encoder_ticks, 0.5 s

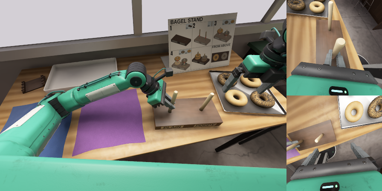R joints 103 73 -85 129 -76 101 -123, 418 -332 215, 0 1 -100, 0 -100 -1, 110. L joints 54 21 -64 118 75 -69 -15, 423 -109 95, -11 -71 -70, -99 15 0, 15. Torso joints 558. Base. Camera 129 1 541, 60 3 -80, 4 -100 0
3216,2878,1082,3513,1184,3193,653,110,2663,2290,1320,3387,2905,1261,1878,15,558,0,0,2048

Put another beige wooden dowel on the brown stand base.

3216,2878,1082,3513,1184,3193,653,110,2650,2293,1312,3382,2893,1271,1866,0,558,0,0,2048
